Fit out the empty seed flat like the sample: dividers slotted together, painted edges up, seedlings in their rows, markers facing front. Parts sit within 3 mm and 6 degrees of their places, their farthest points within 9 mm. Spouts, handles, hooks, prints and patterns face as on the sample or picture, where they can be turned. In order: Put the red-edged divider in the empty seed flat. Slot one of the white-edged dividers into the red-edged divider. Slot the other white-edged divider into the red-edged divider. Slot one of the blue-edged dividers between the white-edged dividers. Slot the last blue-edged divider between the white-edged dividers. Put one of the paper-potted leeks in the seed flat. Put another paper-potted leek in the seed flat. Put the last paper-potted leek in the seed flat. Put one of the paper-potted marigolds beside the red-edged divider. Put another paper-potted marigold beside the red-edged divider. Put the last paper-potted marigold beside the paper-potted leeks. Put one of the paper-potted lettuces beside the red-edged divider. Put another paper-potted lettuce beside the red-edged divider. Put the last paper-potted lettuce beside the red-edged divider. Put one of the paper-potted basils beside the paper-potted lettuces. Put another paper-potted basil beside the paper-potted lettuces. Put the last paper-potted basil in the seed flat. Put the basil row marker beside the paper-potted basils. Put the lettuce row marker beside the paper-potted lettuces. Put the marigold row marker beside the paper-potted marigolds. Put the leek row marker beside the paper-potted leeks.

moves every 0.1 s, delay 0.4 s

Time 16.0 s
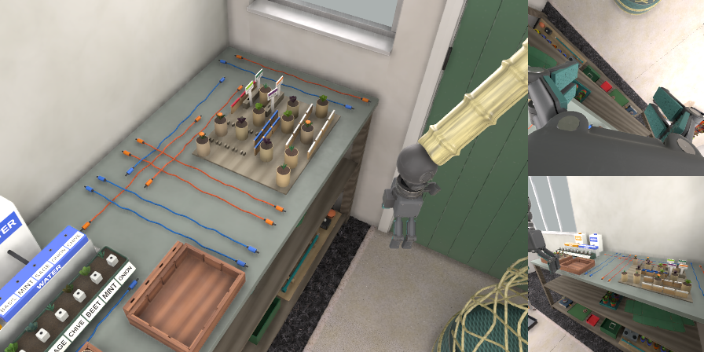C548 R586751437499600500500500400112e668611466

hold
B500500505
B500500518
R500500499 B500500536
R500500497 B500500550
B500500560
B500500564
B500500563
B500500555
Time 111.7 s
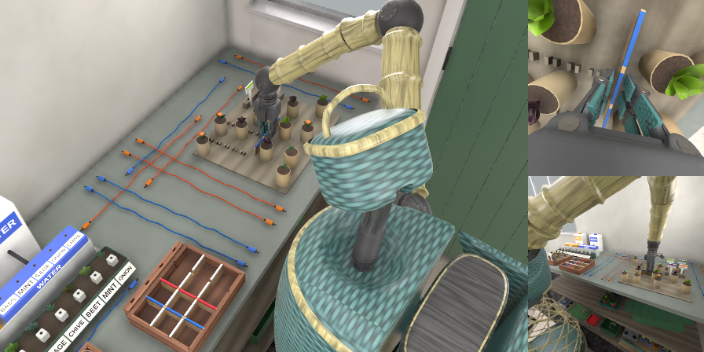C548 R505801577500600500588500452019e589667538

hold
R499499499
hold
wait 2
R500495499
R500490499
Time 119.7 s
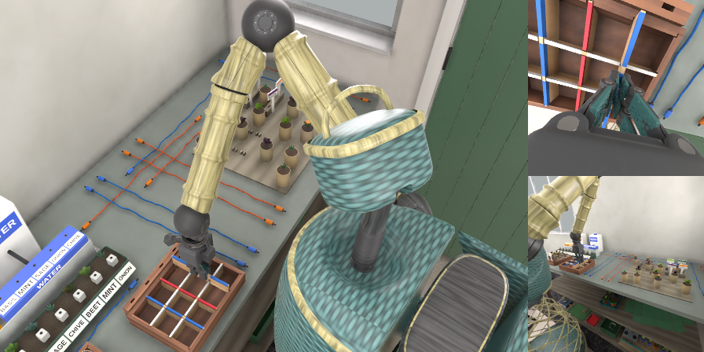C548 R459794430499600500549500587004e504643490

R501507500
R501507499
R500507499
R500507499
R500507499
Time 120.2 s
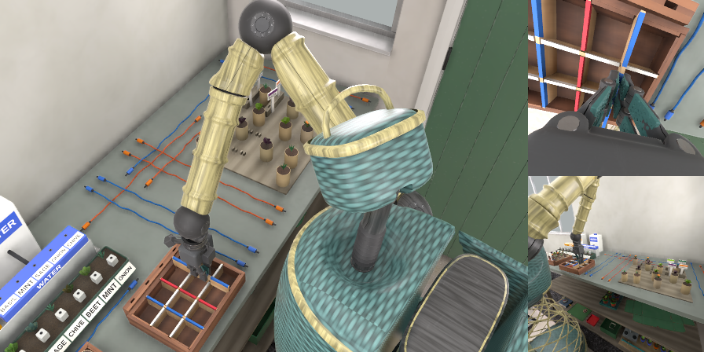C548 R459796430500600500549500587004e503643489

R500507499
R500507499500500500500
R500507499
R500507499
R500507500
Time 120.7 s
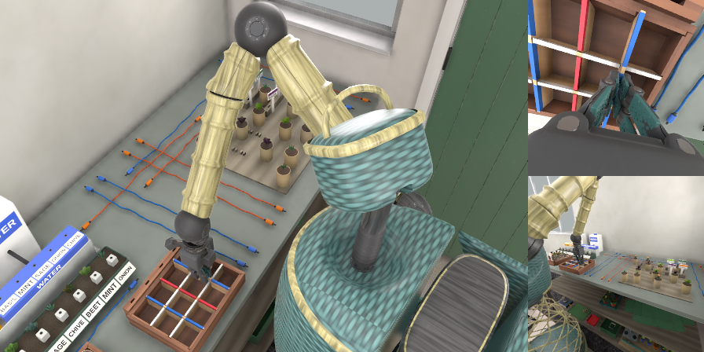C548 R459799430500600501549500587004e500644487

R500506500
hold
hold
R500500500
hold
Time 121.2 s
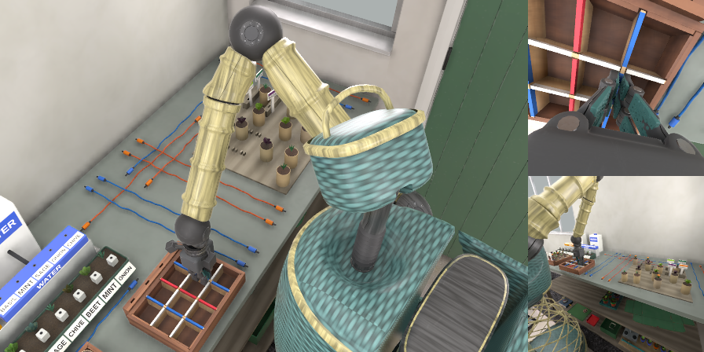C548 R459802430500600501549500587004e498646486

hold
hold
R500500500500500500540
R500500500500500500540
R500500500500500500540
R500500500500500500540
R500500499500500500521
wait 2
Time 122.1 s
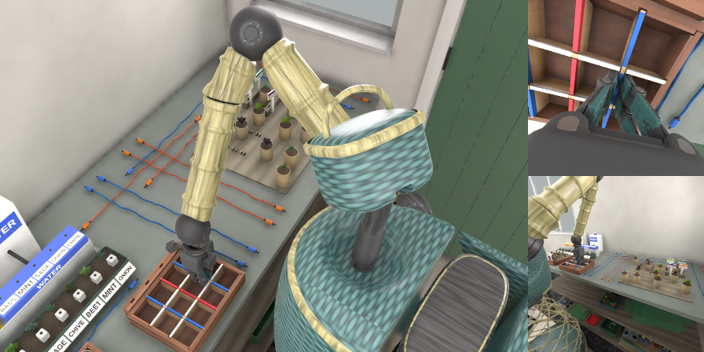C548 R460802430500600500549500587032e498645486

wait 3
R500499500
R500496500
R500492500
R500487500
R501480500
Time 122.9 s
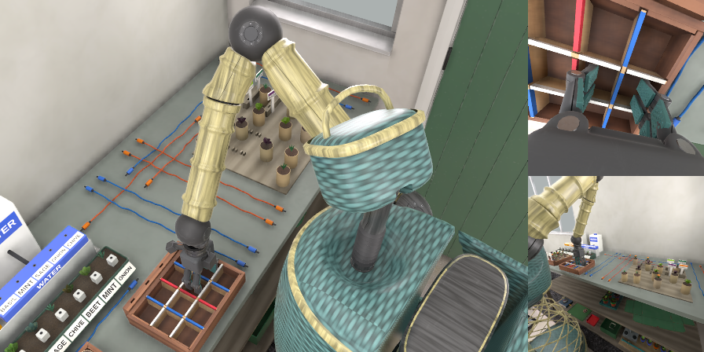C548 R460802430500600500549500587065e498645486

R502473503
R506468508
R512466518e543487524
R518468528e552490531
R524476537e555494532
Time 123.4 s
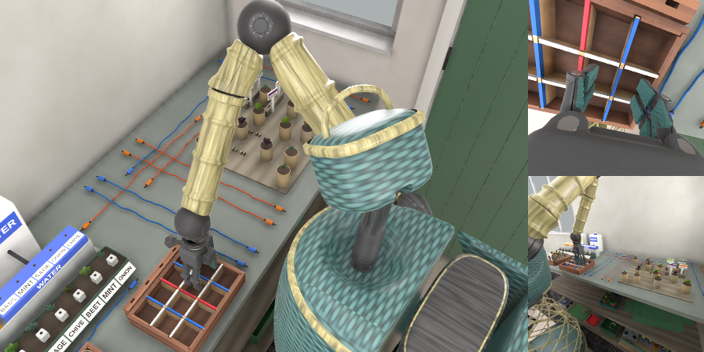C548 R460792431500600501549500587065e505640489

R527485542e555498531
R528492543e553502530
R528496544
R529499545
R529501546
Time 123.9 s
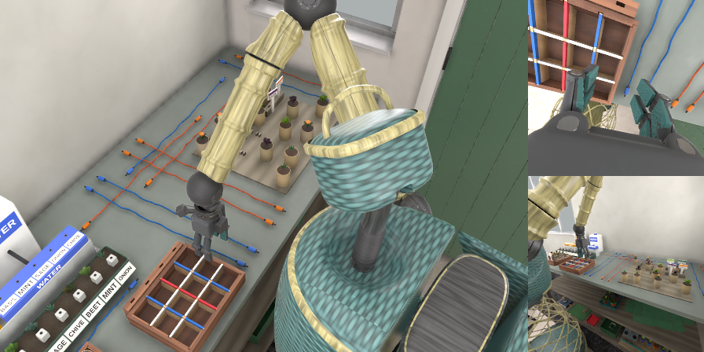C548 R470778447499600500549500587065e533636505

R529501545501499500500e555513523
R529500545e557515520
R529501546e556515516
R529501545e556517512
R529500545e556518509
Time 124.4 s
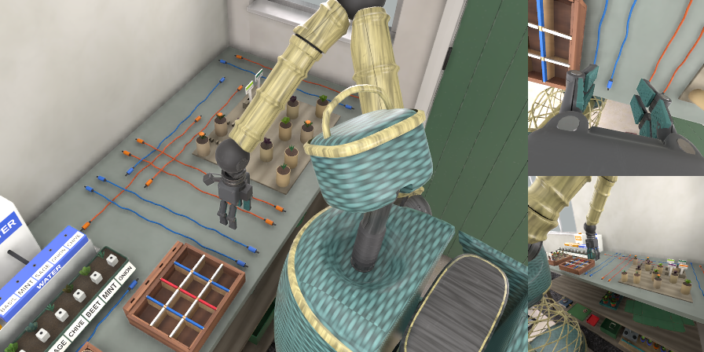C548 R486777472499600500549501587065e564641520

R529500545e555519507
R529500545e552520504
R528501545501500499500e549521501
R526500543e545521499
R523500538e538518498
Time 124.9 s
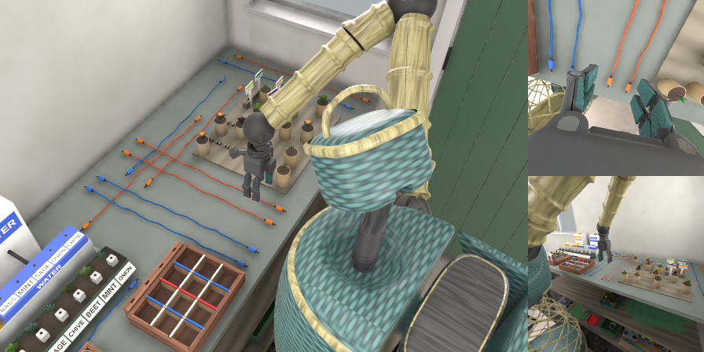C548 R502777497499600499548501588065e596651528

R519500531501500499500e529514497
R515500524e520510497
R509500515e511505498
R505499509
R502500504
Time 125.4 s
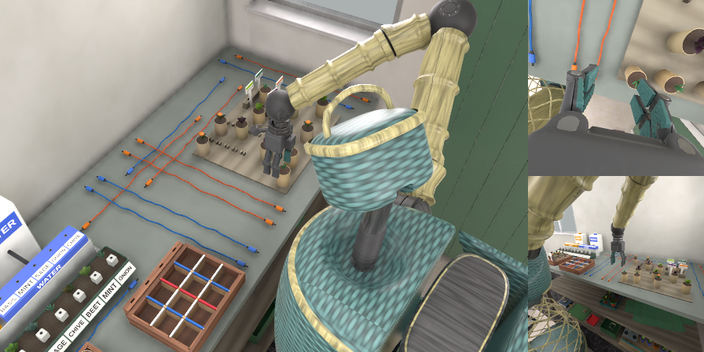C548 R515777519499600499548502588065e621663528

R501500502
hold
hold
hold
R500501501
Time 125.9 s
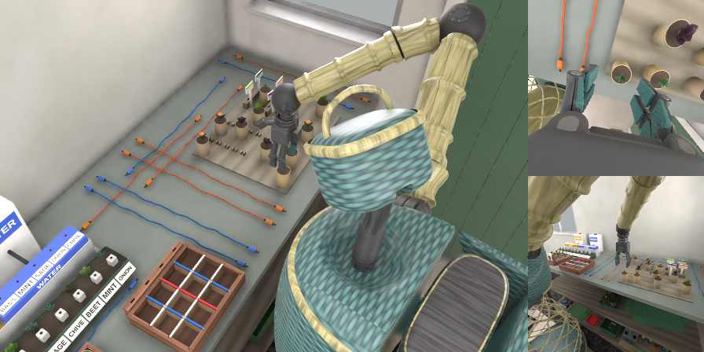C548 R518777524500600500548501588065e625665528

R501505503
R501511505
R502517506
R501523504e493508508
R500527501e489510510
R500525500e489508508
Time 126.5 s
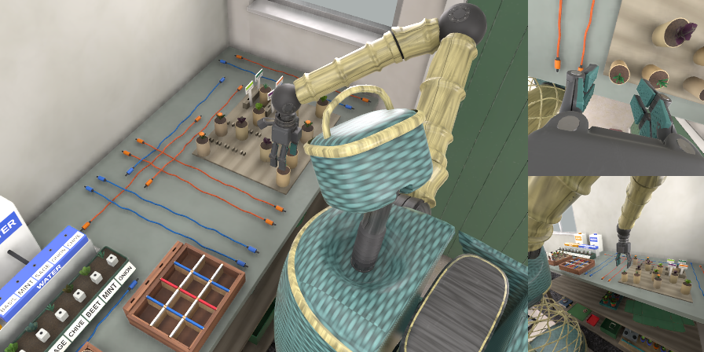C548 R518780525500600500548500588065e624666528

R500520500e491507506
R500513499e494504504
R500507499e497504503
R500503499
hold
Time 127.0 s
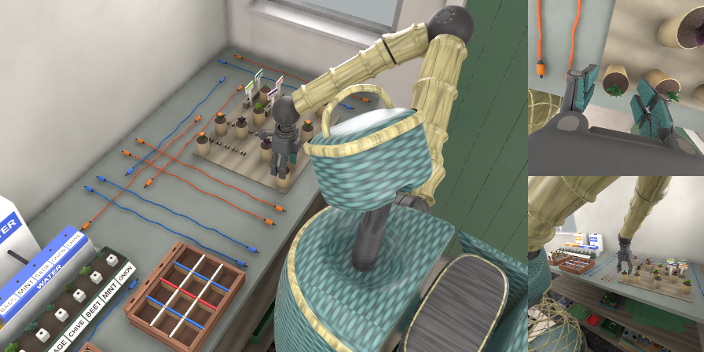C548 R518793527500600500548500588065e619670533

hold
hold
hold
R499500500500500500477
hold
hold
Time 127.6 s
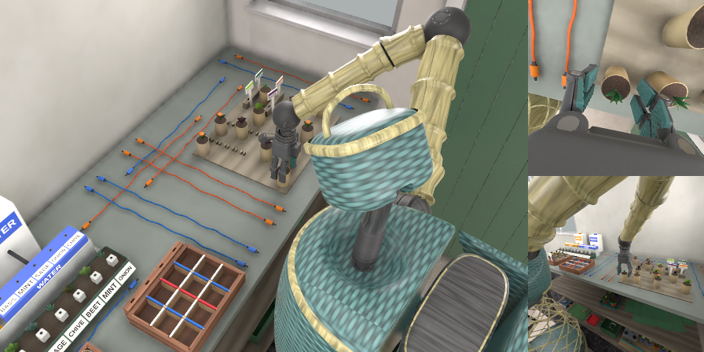C548 R519795526500600500548500588065e619671533

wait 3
R500496499
R500490499
R499482498
R497475496e505490492
R490471487e497486493
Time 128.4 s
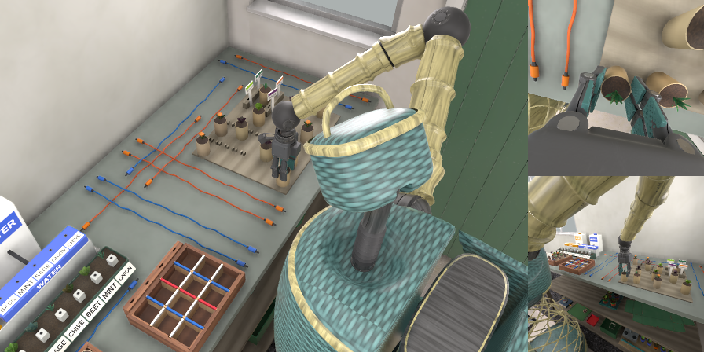C548 R518795527500600500548500588044e619671533

R482471477e485481495
R474477468e470476497
R470485462e459475498
R468492458e451476499
R468496458e447479498
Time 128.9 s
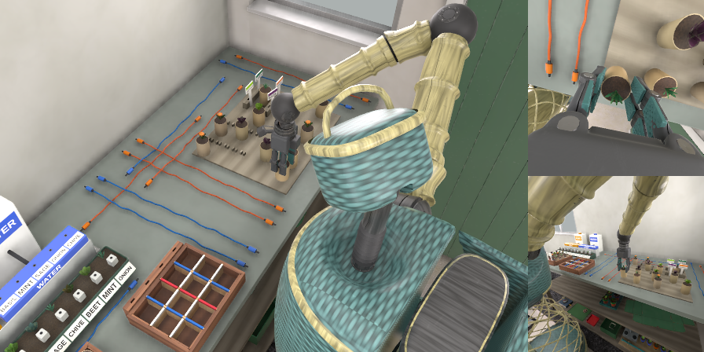C548 R516783523499600500548500588044e618664530

R467498458e445480496
R467500457e443483494
R467500457499501500500e443485493
R466500458e444487490
R467500459e445488487
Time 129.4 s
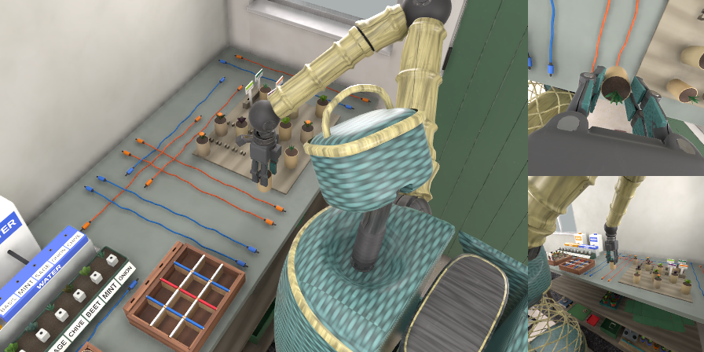C548 R499777501500600501548499588044e591650528

R467500458e446490485
R467500457e446491483
R466501458e448494481
R466500459e450495479
R466500458e451496477
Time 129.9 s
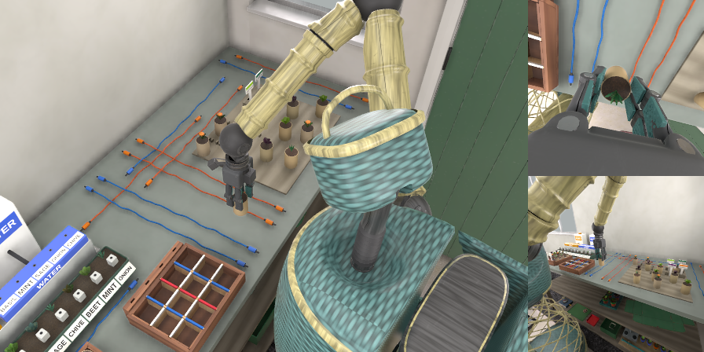C548 R482777478501600500549499587044e559642520

R467500457e453498476
R466500458e455500475
R466500458e457501474
R466500458e458503473
R466500458e460504472
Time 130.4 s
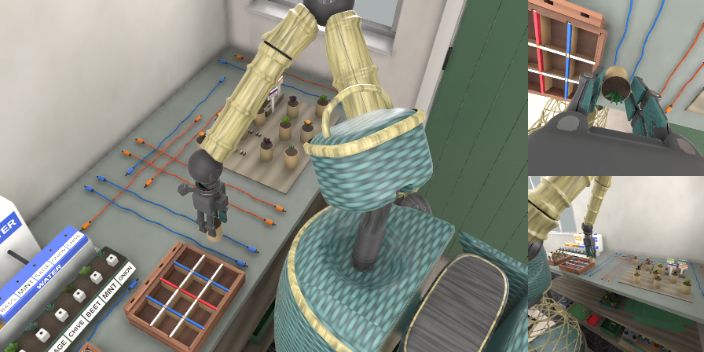C548 R464777454501600500549499587044e530638507

R466500458e462505471
R466500458e463507471
R467501459e465509471
R468502461e468509472
R471503464500501501500e470510474
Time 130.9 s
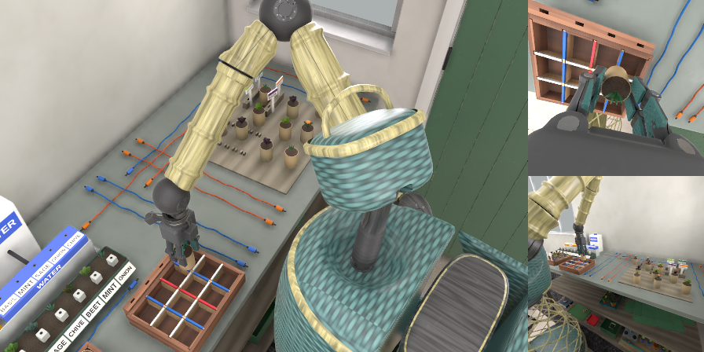C548 R446777430501600500549499587044e508640490

R477505471e476509478
R482506479
R490507489
R497507497
R500504500
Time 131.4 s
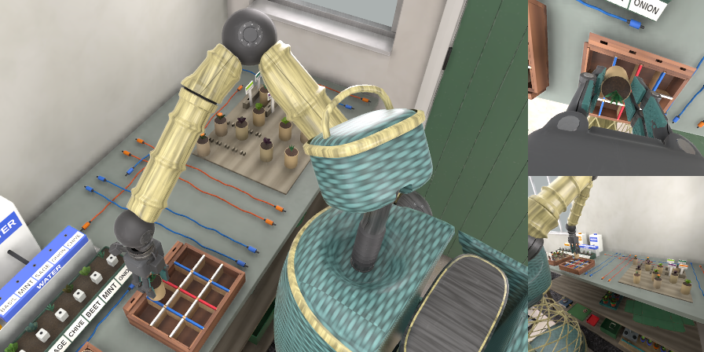C548 R431778410501600500549499587044e493644477

R500502500
hold
hold
hold
hold
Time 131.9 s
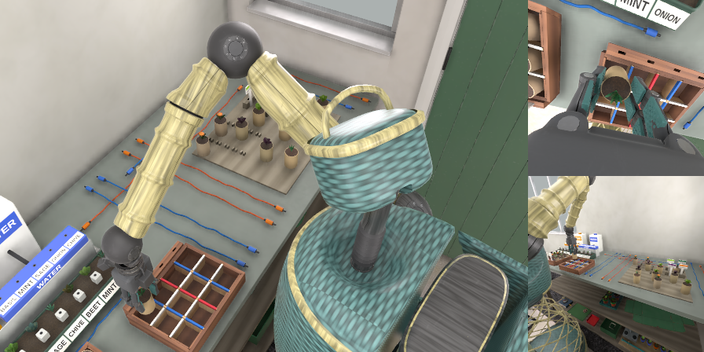C548 R426782404500600500550500587044e487647472

hold
hold
R501500501
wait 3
R501503498
R502509497500499500500
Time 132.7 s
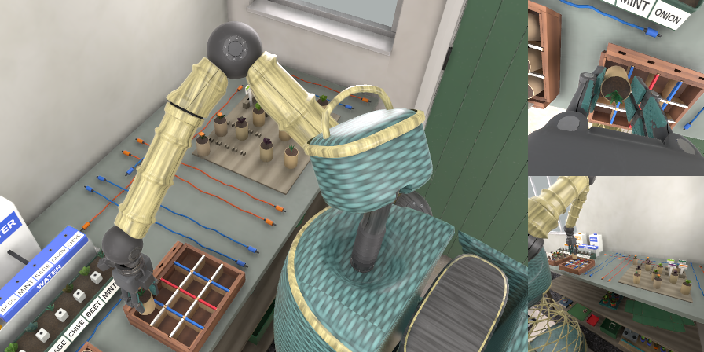C548 R426782404500600500550500587044e488647472

R502517498
R501523499
R500522499
R500518500
R501511500
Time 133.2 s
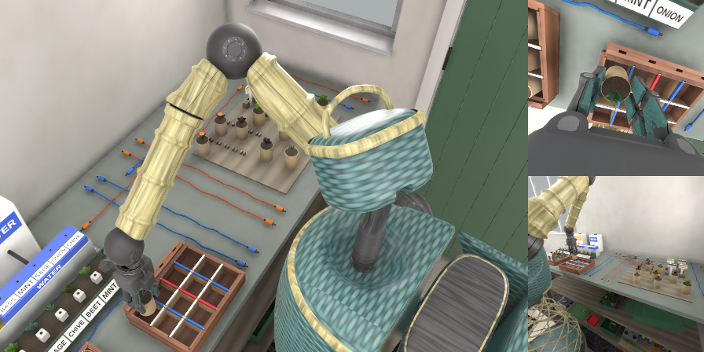C548 R427785404500600500549500587044e485648471

R500506500
R500503500
hold
hold
R500500500500500500505
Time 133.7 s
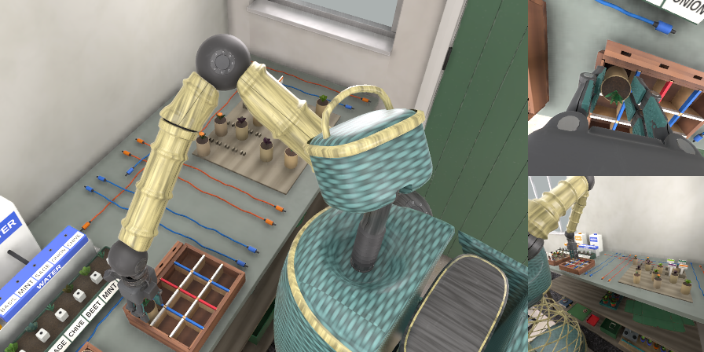C548 R427795404500600500549500587044e481652468

hold
hold
hold
hold
hold
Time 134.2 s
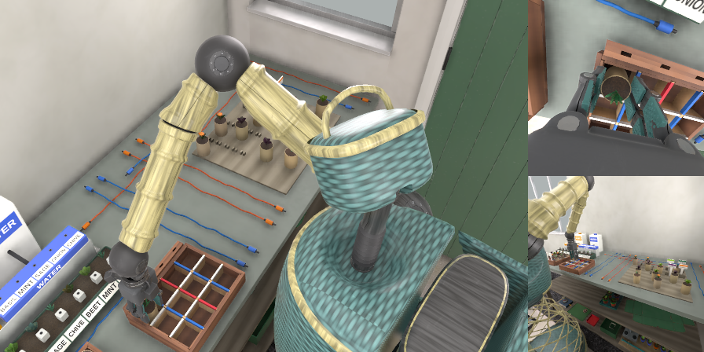C548 R427795404500600500549500587049e481652468

R500499500
R500496500
R500491500
R500485500
R501479500
R502472503e515489512
R506469508
R515473522500501500500
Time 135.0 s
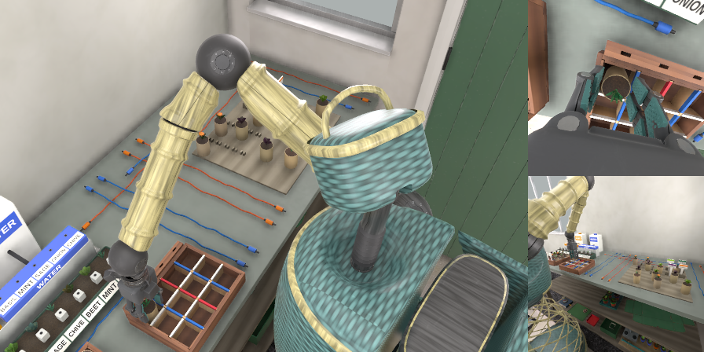C548 R427792404500600500549500587049e483650469

R525482535
R531490542500502499500
R532495543500503499500e536492532
R531498543500503499500e537494532
R531500543500503500500e537495529
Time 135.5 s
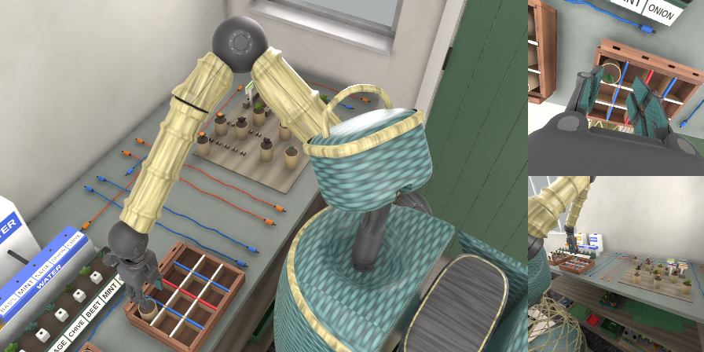C548 R432778411500600500550500587049e496642479

R532500543500504500500e538495528
R531500543501504499500e539496527
R531500544501503499500
R531500544501503499500
R531499543500504500500
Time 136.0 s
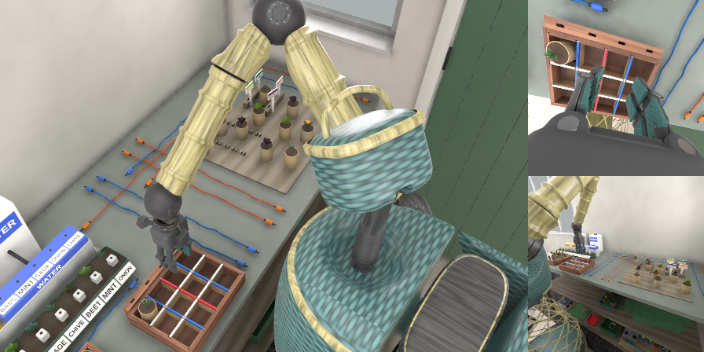C548 R449776435500600499554501584049e517638497

R532500543500504500500
R531500543501503499500e546504522
R531500543501503499500e547507521
R530500544501503499500e549507519
R531500544501504499500e550508516
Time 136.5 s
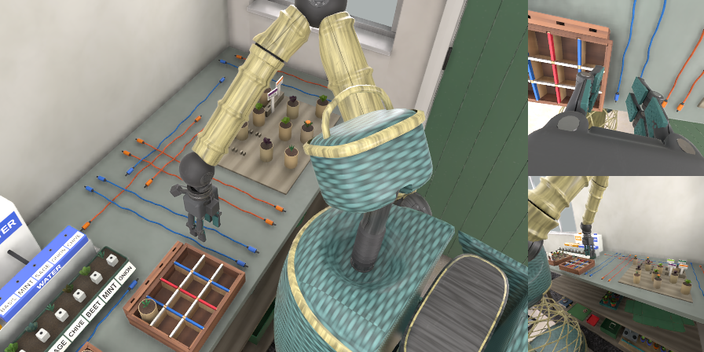C548 R465776459499600499560501580049e542638511

R531500544501504500500e552509514
R531500544501503500500e551511512
R531500544501503499500e550512510
R530500544501504499500e550514507
R530499544501504499500e550515505
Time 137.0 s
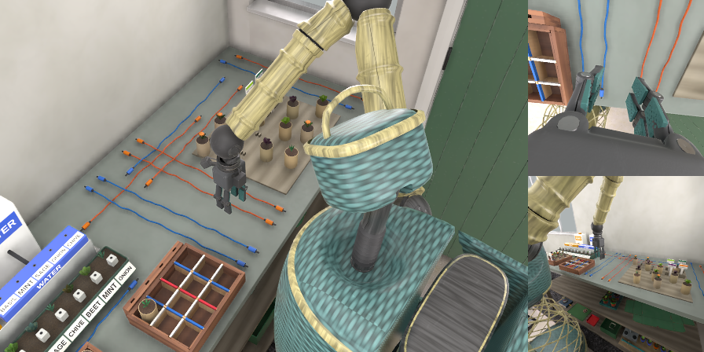C548 R482776484500600499565501576049e570643523

R531499544501503499500e549516503
R531499544501503499500e547516501
R530500544501504499500e544517500
R531500545501504499500e543518498
R531499545501503499500e540517496
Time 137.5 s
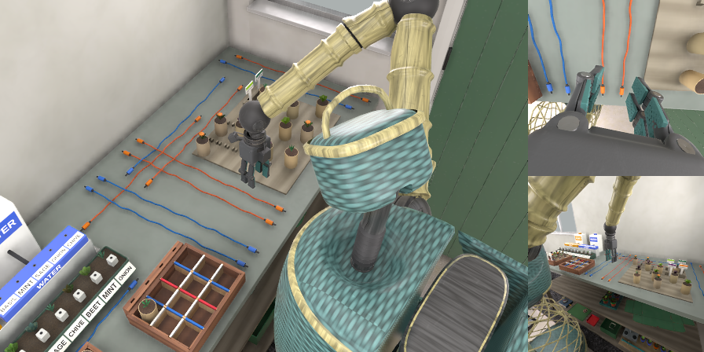C548 R499776508500600499570501572049e600652528

R529499542502503499500e535517496
R527499539
R523499533501501499500
R517499525501501499500
R511499517
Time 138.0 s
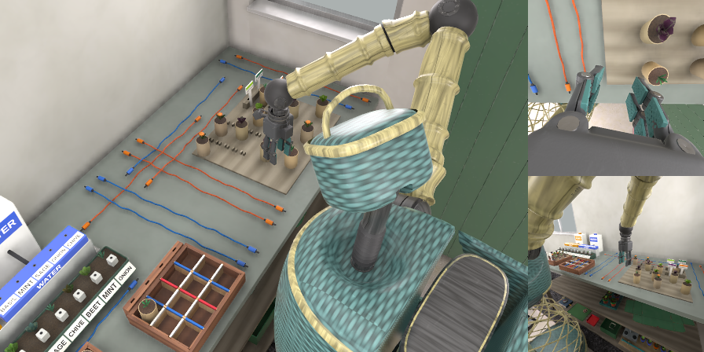C548 R516776532499600499574501567049e624664527

R506498510e505503499
R503499504e503503500
R501499502e501500500
Re499499500
hold
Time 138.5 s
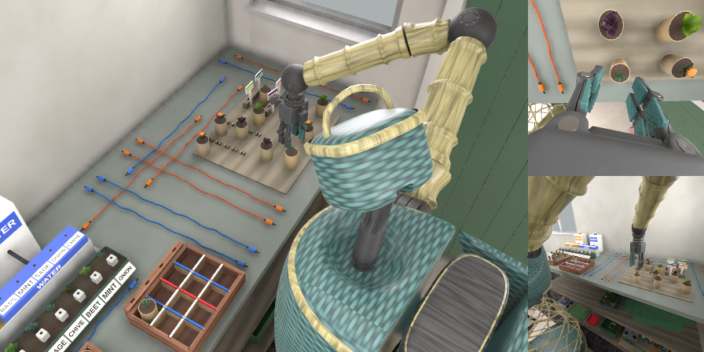C548 R525776546500600500575500566049e632668526

R500500499
hold
hold
hold
hold
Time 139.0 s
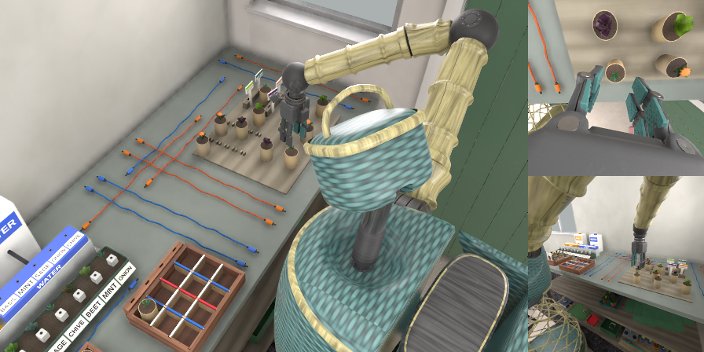C548 R526776547500600500575500566049e633668526

hold
R499499499
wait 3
R499502499500500500517
R499506499
R499513499
R499518499
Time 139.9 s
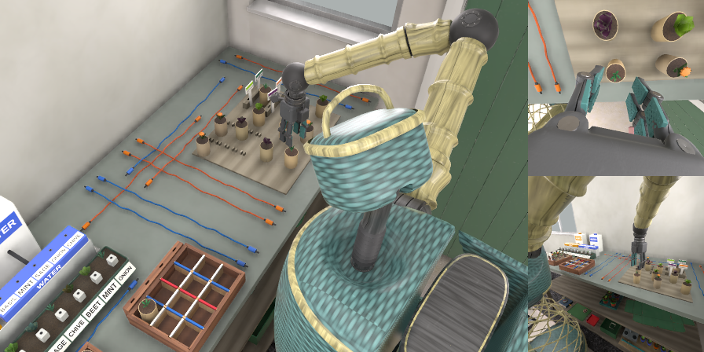C548 R526776547500600500575500566049e632668526

R499524499500500501500
R499527499e494513509
R500525499e494513509
R500521499500500500500e494509507
R499513500
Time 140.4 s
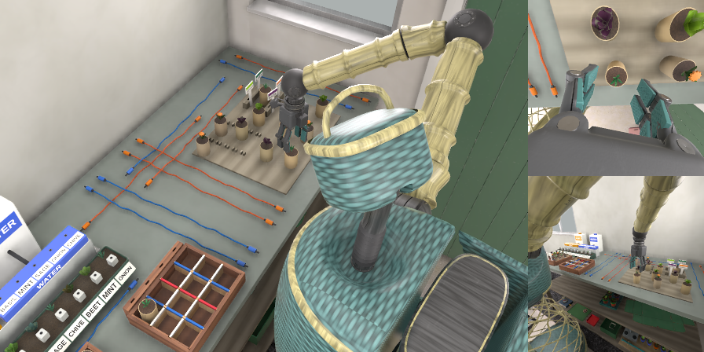C548 R525785547500600500575500566066e629670528

R499507499
R500502499
R500501499
hold
hold
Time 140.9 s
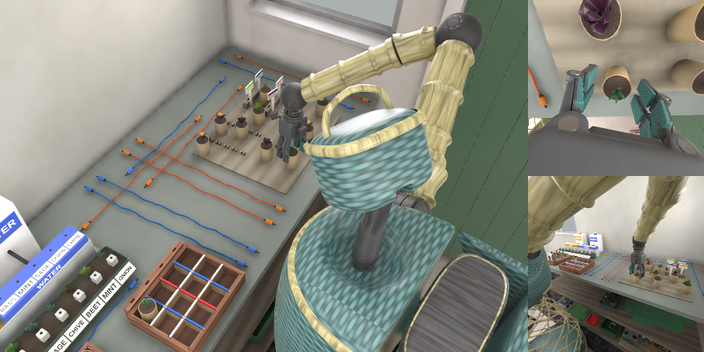C548 R525795547500600500575500566066e626674532

hold
hold
R500500500500500500476
hold
hold
R500499499
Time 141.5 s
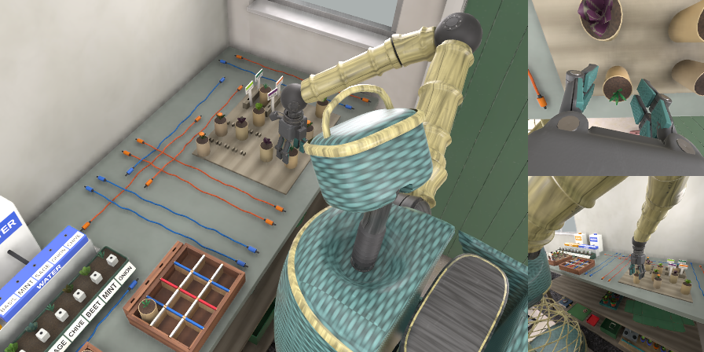C548 R525795547500600500575500566066e626674532

hold
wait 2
R500495499
R500489499
R499480499e506496495
R498471498
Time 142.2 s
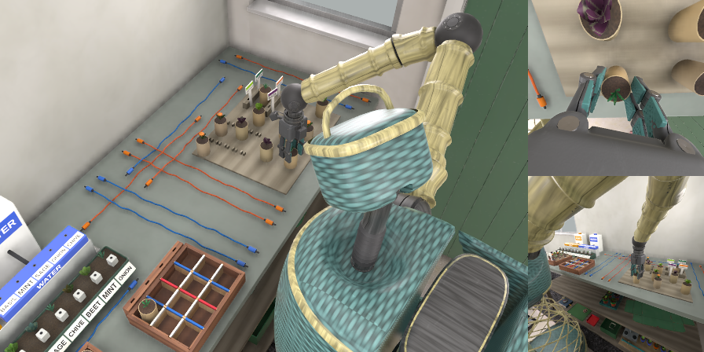C548 R525795547500600500575500566044e626674532

R496463493
R491457486500499500500e504481488
R485458475500498499500e497480490
R480465465500497499500e488477493
R475476459500496500500e480476496
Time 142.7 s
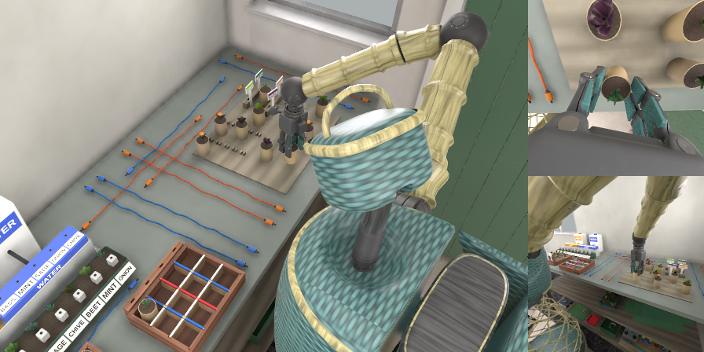C548 R525785546499600500575501566044e630669528

R472485454499496500500e473477498
R471493452499497500500e466478500
R471497451499497500500e461478500
R471499451499497501500e458478499
R471500451499497501500e456479498
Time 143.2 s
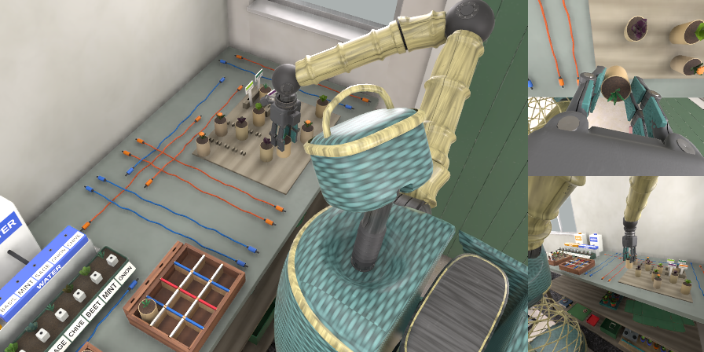C548 R515767529500600500572500570044e622657524

R471500451499496501500e452479496
R471501451499496500500e450481494
R471500450499497500500e449482492
R471500450499497501500e448483490
R471500452499496501500e448484488
